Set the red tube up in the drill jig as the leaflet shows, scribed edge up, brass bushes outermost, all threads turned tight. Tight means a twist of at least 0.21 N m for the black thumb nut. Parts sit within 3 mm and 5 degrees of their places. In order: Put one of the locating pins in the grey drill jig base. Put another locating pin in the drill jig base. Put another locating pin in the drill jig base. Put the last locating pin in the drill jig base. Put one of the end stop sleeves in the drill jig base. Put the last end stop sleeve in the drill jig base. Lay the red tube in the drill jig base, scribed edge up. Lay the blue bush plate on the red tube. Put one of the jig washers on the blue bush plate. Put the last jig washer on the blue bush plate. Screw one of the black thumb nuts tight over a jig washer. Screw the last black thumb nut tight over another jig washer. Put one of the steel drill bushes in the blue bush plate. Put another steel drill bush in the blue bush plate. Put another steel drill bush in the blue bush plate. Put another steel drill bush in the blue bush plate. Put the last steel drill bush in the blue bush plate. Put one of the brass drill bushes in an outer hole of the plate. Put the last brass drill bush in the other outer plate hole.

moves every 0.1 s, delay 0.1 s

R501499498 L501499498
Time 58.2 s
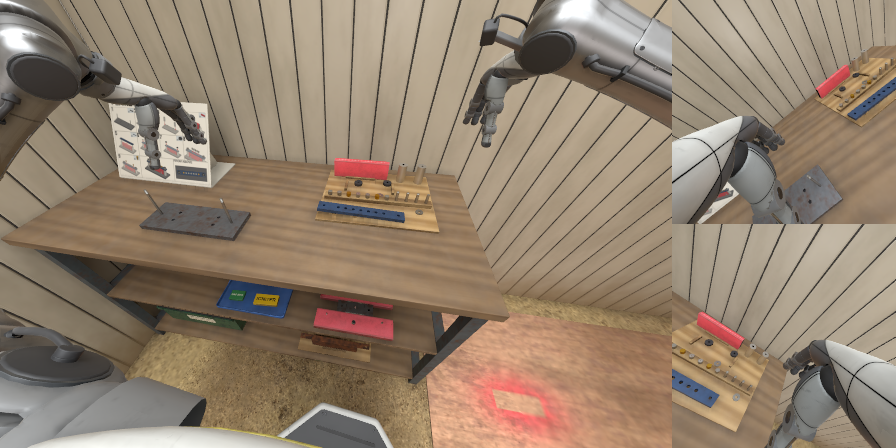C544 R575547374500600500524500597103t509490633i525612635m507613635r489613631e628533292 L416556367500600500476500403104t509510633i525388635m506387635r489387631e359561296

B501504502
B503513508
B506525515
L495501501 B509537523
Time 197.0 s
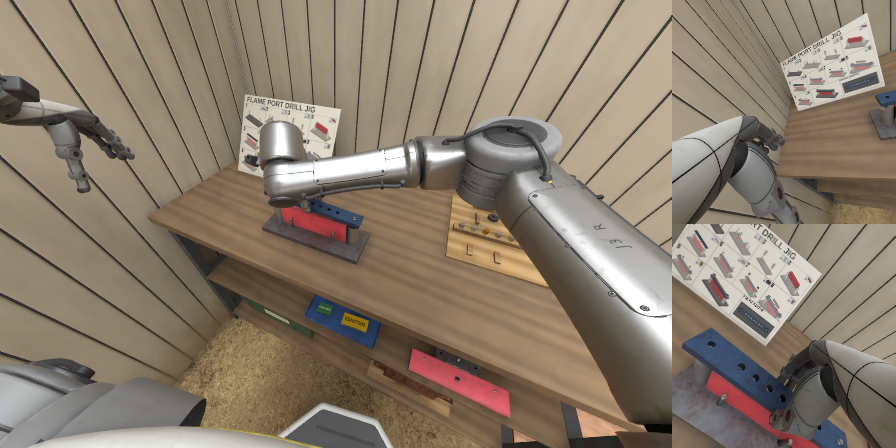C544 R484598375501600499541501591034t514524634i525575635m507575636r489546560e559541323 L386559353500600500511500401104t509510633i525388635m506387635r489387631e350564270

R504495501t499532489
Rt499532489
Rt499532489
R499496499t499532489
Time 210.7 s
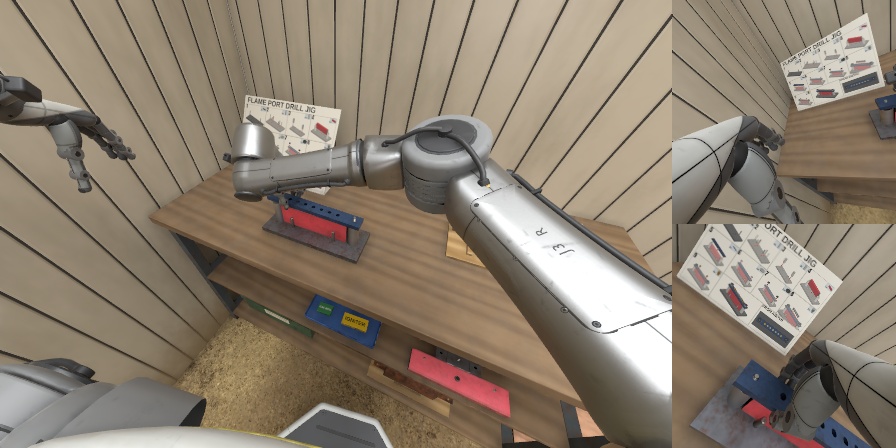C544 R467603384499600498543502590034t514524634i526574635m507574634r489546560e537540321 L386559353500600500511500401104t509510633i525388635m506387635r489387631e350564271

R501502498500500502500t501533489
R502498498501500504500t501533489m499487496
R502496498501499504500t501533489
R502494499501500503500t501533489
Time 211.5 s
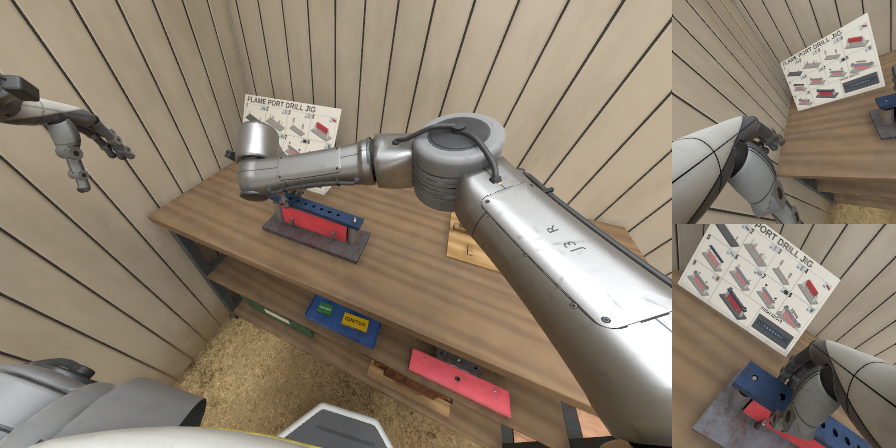C544 R468602383495600500543503590034t514524634i526575635m506575635r489546560e541539321 L386559353500600500511500401104t509510633i525388635m506387635r489387631e351564270

R501497498t501533489
R501497497t501533489
R501498497500499500500t501533489
R501498497t501533489
Rt501533489
R500497499t501533489m500486495
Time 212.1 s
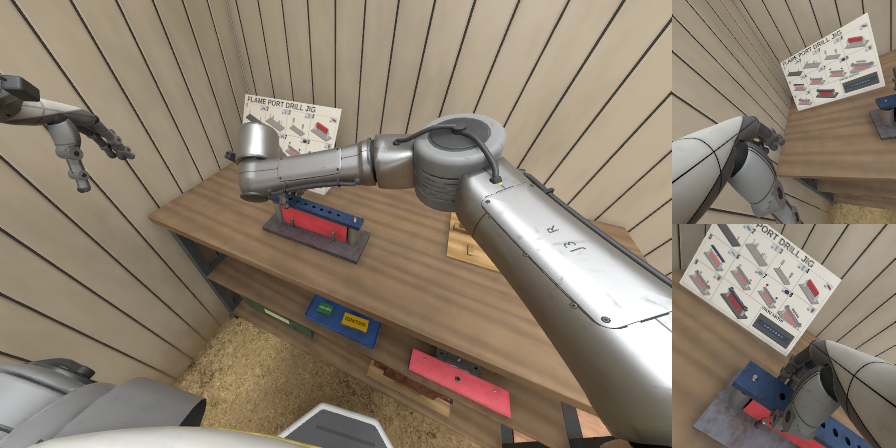C544 R468602383495600500542502591034t514525634i526575636m506575635r489546560e541540321 L386559353500600500511500401104t509510633i525388635m506387635r489387631e351564270

R500498500500501500500t501533489
R501498499500501499500t501533489
R501499499500500499500t501533489
R501500498499499499500t501533489
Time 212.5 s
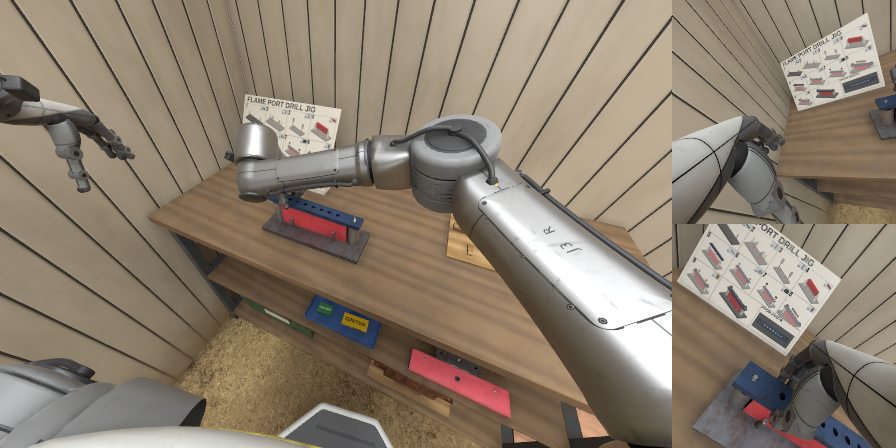C544 R468603383496600499543502590034t514525634i526575635m507575635r489546560e540540321 L386559353500600500511500401104t509510633i525388635m506387635r489387631e351564270

R501501498499499498500t501533489e492498498
R501501498t501533489e490494498
R500500498500500498500t501533489e490495497
R501499498t501533489e490496498
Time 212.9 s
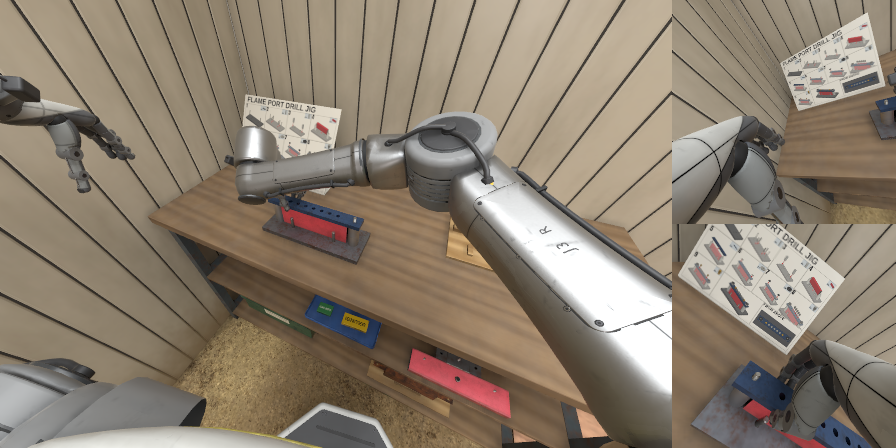C544 R468605383499600498542502591034t514525634i526575635m507575635r489546560e538539320 L386560353500600500511500401104t509510633i525388635m506387635r489387631e351564270

R501499498499500499500t501533489e492498498
R501498499t501533489e495499498
Rt501533489
Rt501533489
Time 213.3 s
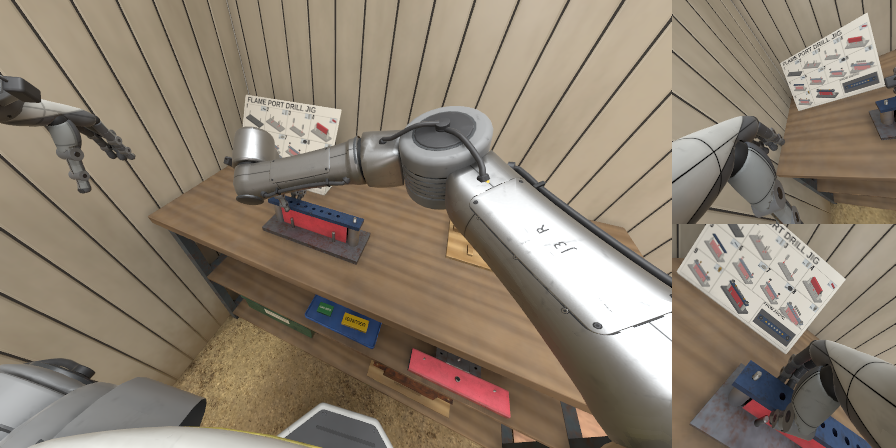C544 R468605383500600498543502590034t514525634i526575635m507575635r489546560e536537320 L386559353500600500511500401104t509510633i525388635m506387635r489387631e351564270

Rt500525493i499488497m500490497
Rt500509498i500496499m500496499
R501497498t500499500i500501500m500501500
hold
R501497498i500501500m500501500
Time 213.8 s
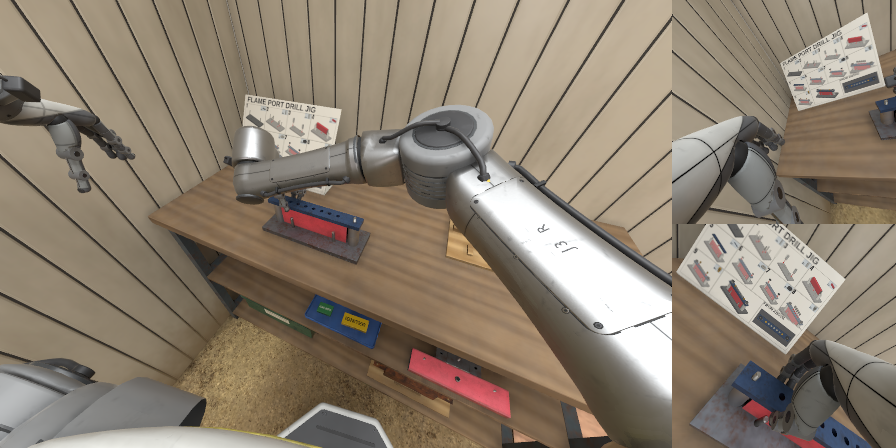C544 R468604383500600498543502590038t514522634i526577636m507577635r489546560e536537320 L386559353500600500511500401104t509510633i525388635m506387635r489387631e351564270

Rt500500499i500501500
R501498499t500498500i500503500m500502500
R501498499t499494500i500506500m500507500r500499503
R501496498t499492500i500507500m500508500r500499506
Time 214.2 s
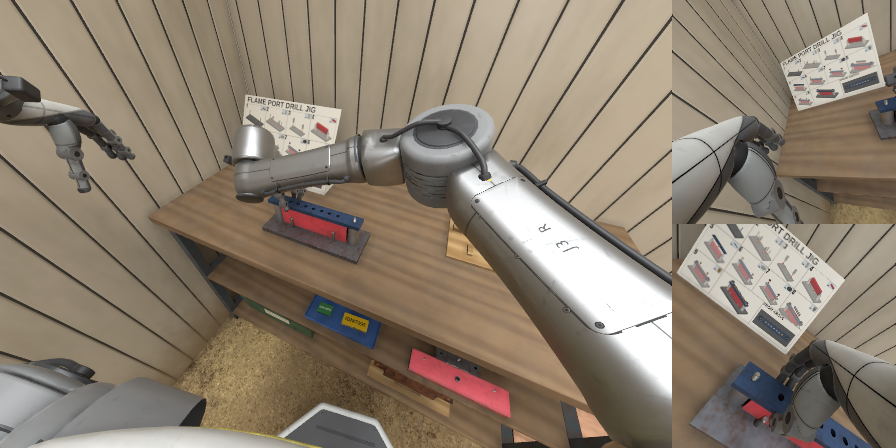C544 R468604383500600497543502590043t514520634i526580636m507580635r489546561e536537320 L386559353500600500511500401104t509510633i525388635m506387635r489387631e351564271

R501487498t499496500m500505500r500499507
R503478498t500499500r500499506
R512473498r500499505
R522473497t500501500r500499504
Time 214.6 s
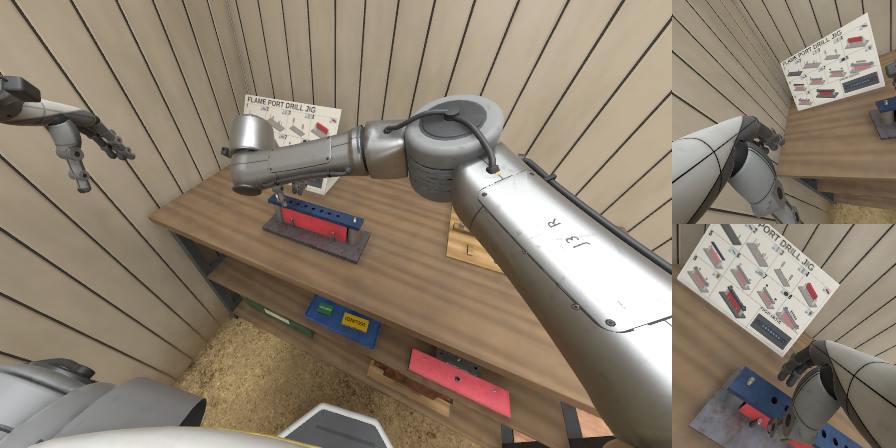C544 R470596383500600498543502590052t513516634i526585636m507585635r489544569e539532320 L386559353500600500511500401104t509510633i525388635m506387635r489387631e351564271

R529479496r500499502e527485502
R530487496e527487501
R520494497
hold
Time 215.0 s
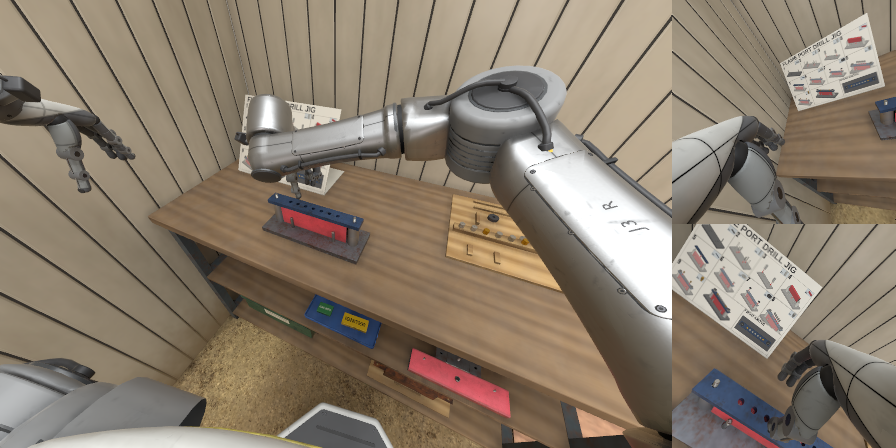C544 R480590382500600498542502591052t513517634i526585636m507585635r489543571e550527320 L386559353500600500511500401104t509510633i525388635m506387635r489387631e350564271

hold
R500499499500500500500
hold
R502499498t500497501i499504501m499495498
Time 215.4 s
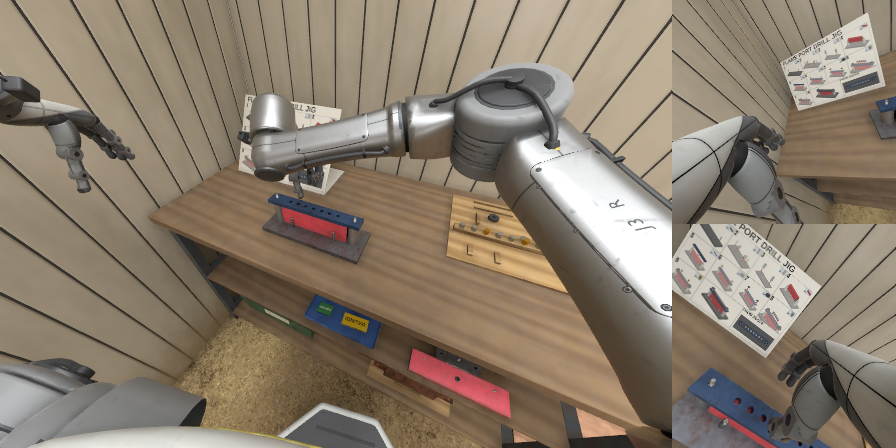C544 R480590382500600498542502591052t513517634i526585636m507585635r489543571e550527320 L386559353500600500511500401104t509510633i525388635m506387635r489387631e351564270

Rt498489502i496513502m498478486
Rt497481501i494520500m499465465
Rt497480499i494517499m501471456
Rt498485498i494514497m501486466
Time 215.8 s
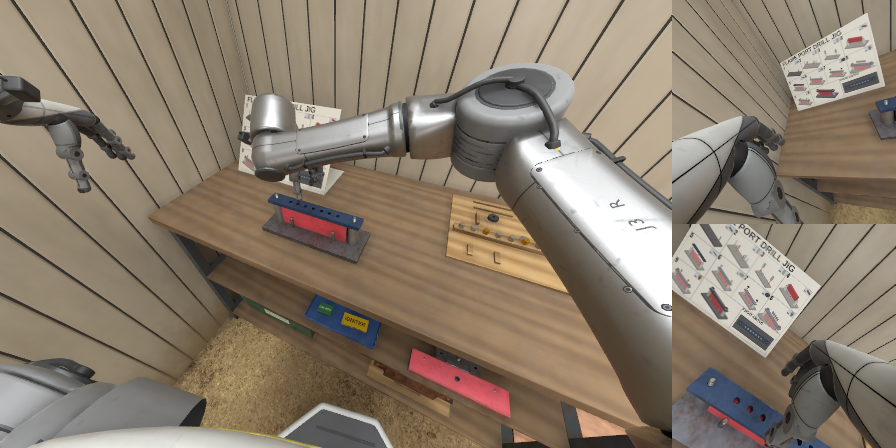C544 R480590382500600498542502591063t510498635i520605636m506550601r489543571e550527320 L386559353500600500511500401104t509510633i525388635m506387635r489387631e351564270

Rt499492498m501497481
Rm500500491
hold
R503499499t501504501i500498501
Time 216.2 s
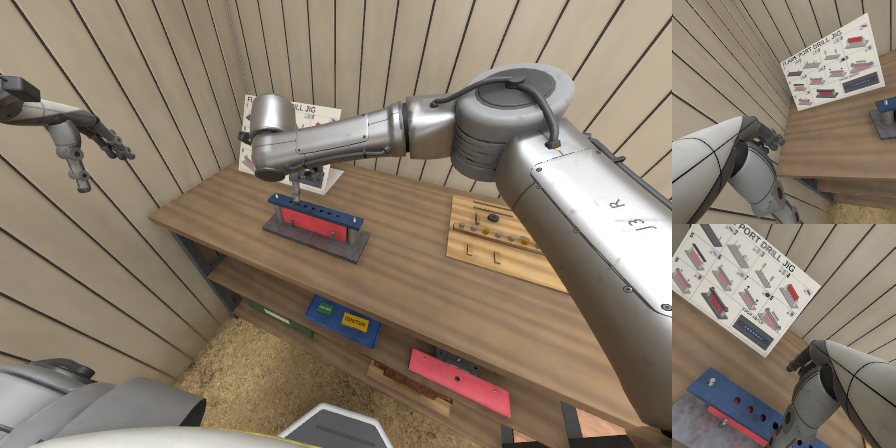C544 R480590382500600498542502591073t509490633i516612634m506547581r489543571e550527320 L386559353500600500511500401104t509510633i525388635m506387635r489387631e351564270

R513501498500498500500t501507501i500495501
R526503496500496500500t502510501i500491501
R542504495500493501500t502510500i500490500
R552505494500490501500t502509500i500490500e557498497
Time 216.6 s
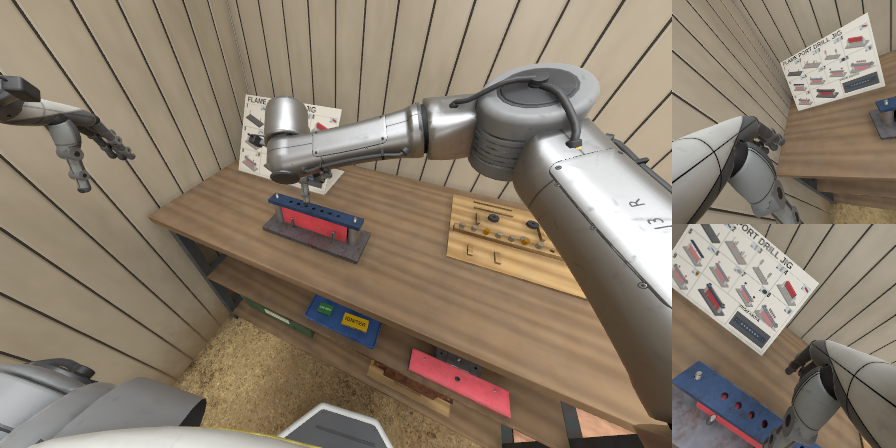C544 R490592381500600498537502593057t510501634i517602636m506547580r489543571e563527321 L386559353500600500511500401104t509510633i525388635m506387635r489387631e351564270

R557507493500488500500t502509497i500491497
R557507493500487500500t502509494i500490494
R557507494499486500500t503510491i500490491
R558507494499485500500t503509491i500491491e560504480
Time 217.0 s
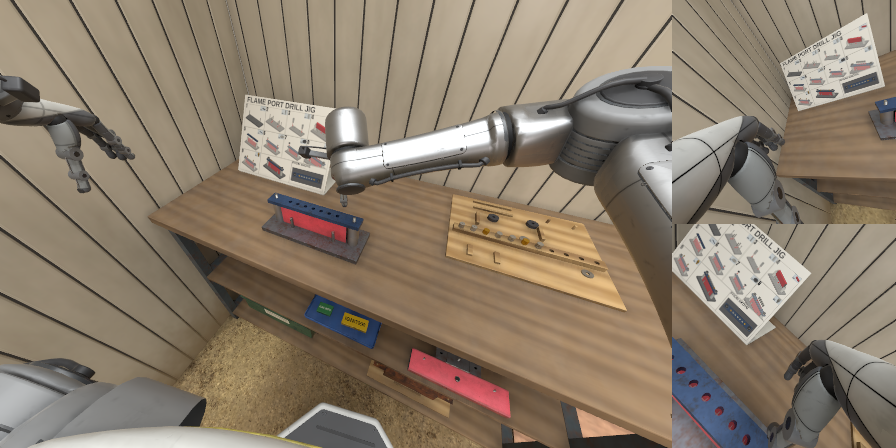C544 R514595379500600498518502598037t513514628i517587629m506547580r489543571e590528316 L386559353500600500511500401104t509510633i525388635m506387635r489387631e350565270

R558507493500484500500t501507497i500498500e559504475
R558506493500483501500t500509499i501491499m500500498r500500498e558507471
R558507493500482501500t500498500i500498498m500499500r500500501e554507468
R558507494500482500500t500498498m500500501r500500501
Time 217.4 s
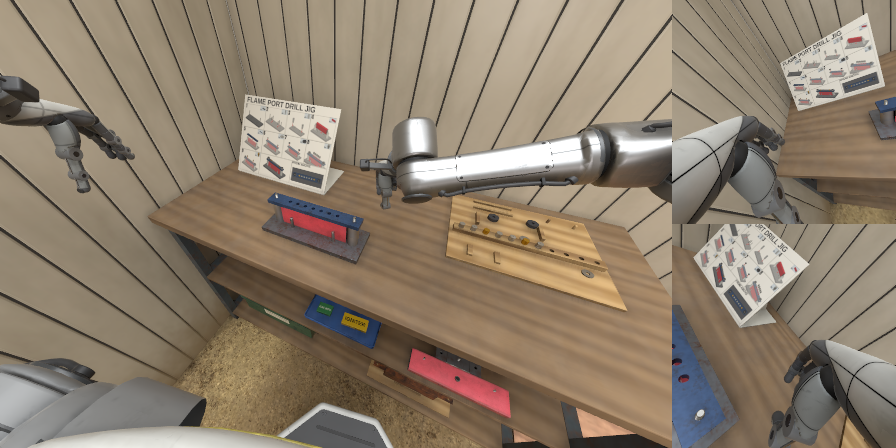C544 R538598376500600499493501600024t515522624i517579625m506547579r489543570e614529303 L386559353500600500511500401104t509510633i525388635m506387635r489387631e350565270

R557507494500482500500t500498498i499502498m500500501
R557506494500481501500t499500501i500497499
R558507493500481501500t500508501i502489497m500500497r500500497e532497465
R559507493500481500500t500502499i500501500m501500500r499500500
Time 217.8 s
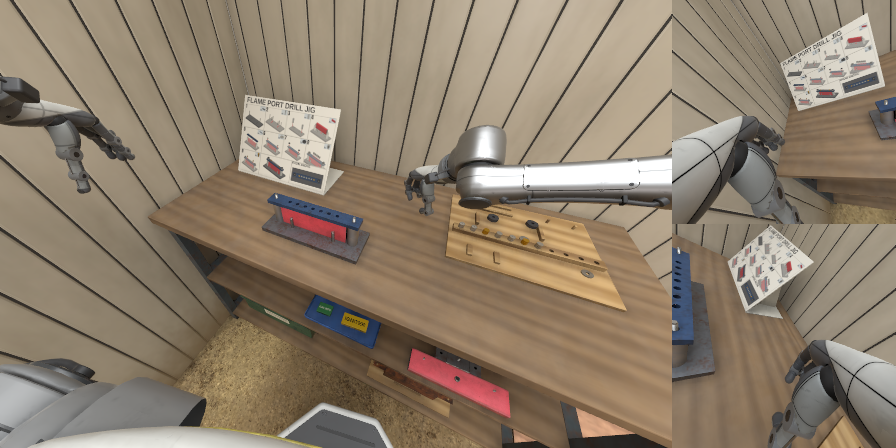C544 R562602374500600499466501594025t515521624i517576623m506547580r489543571e631530288 L386559353500600500511500401104t509510633i525388635m506387635r489387631e350565270

R558506494500482500500i499504501m500500501r500500501
R558506494499482500500
R558506494499482500500
R558507494500482500500
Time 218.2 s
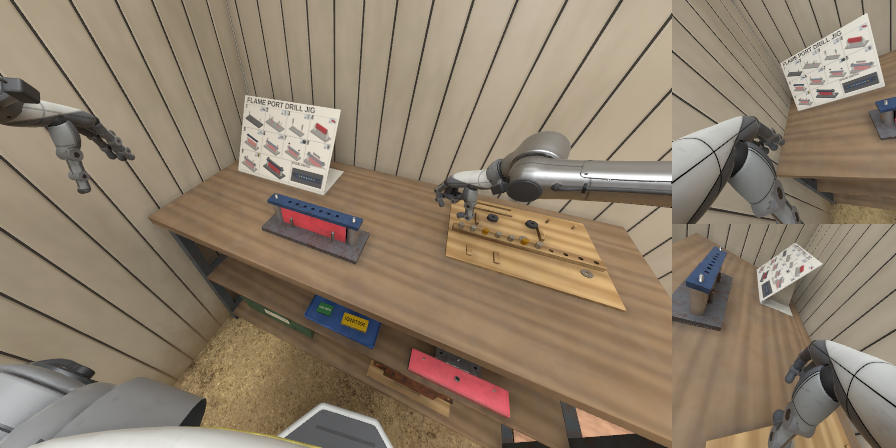C544 R587605372500600499442501581026t515521622i517580624m506547580r489543572e639529277 L386560353500600500511500401104t509510633i525388635m506387635r489387631e350565271

R557507494500483500500
R557507493500483500500
R556506493500484500500
R557507493500485500500e502518501
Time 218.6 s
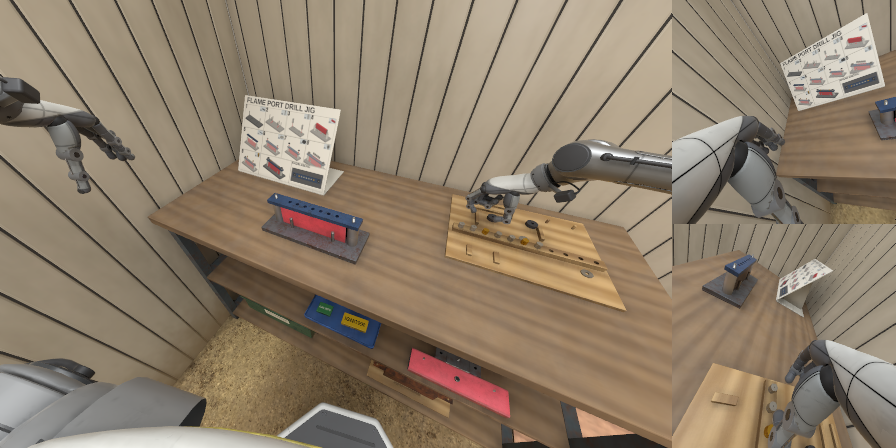C544 R611608370500600500424500565026t515521622i517580624m506547580r489543572e644537271 L386560353500600500511500401104t509510633i525388635m506387635r489387631e350565271

R557509493499487500500
R555510494499489499500
R550516494499491499500
R544520494499493499500
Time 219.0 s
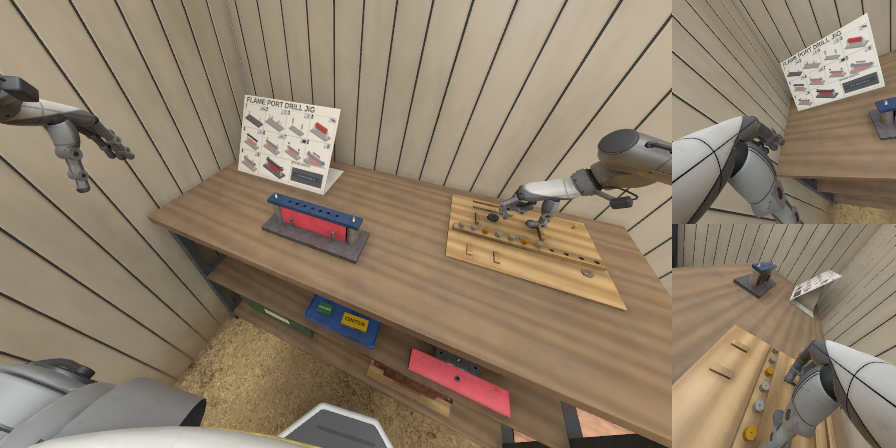C544 R634612368500600501415499552026t515521622i517580624m506547580r489543572e643545273 L386559353500600500511500401104t509510633i525388635m506387635r489387631e350565271

R529523496
R515521498e493512512
R505513498
hold
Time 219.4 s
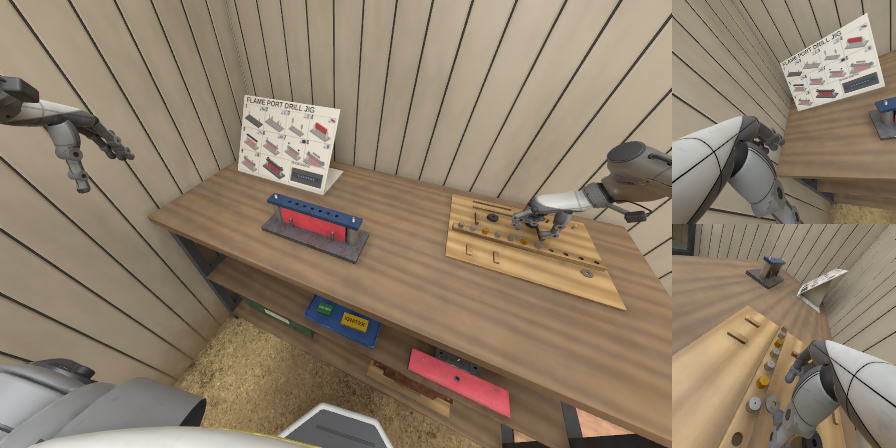C544 R642621367500600500413500549026t515521622i517580624m506547580r489543572e641551277 L386560353500600500511500401104t509510633i525388635m506387635r489387631e350565270

hold
hold
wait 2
R500499500
R499500500
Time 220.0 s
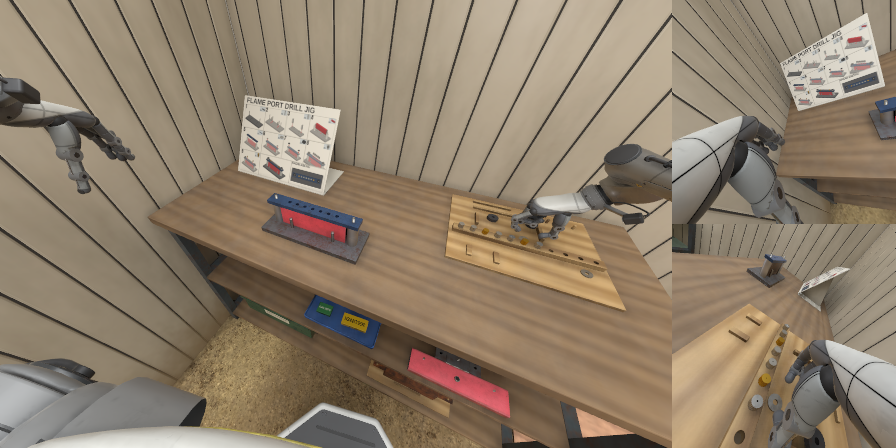C544 R642621367500600500413500549026t515521622i517580624m506547580r489543572e641551277 L386560353500600500511500401104t509510633i525388635m506387635r489387631e350565270

hold
hold
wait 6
R500505499t500503500i500497500
R501510498t501505500i501495500
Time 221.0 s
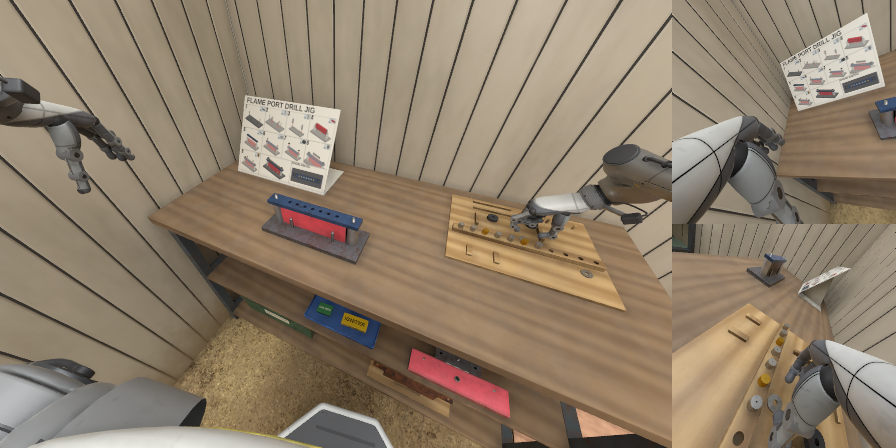C544 R642622367500600500413500549026t515521622i517580624m506547580r489543572e641551277 L386560353500600500511500401104t509510633i525388635m506387635r489387631e350565270

R501512498i501495500
R500509498t501504500i501495500
R500507499500500501500t501504500i501495500
R500504499t500504500i500495500
